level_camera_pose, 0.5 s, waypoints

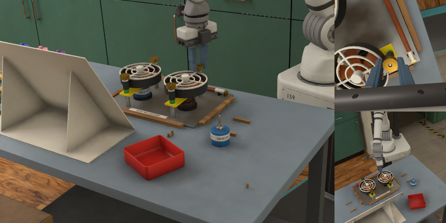R 51 588 1482, 0 100 -1, 83 0 56, 25. Base. Camera 699, -3 44 90, 100 7 0
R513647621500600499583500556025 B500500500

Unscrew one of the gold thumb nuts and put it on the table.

R513647621499600500497500600000
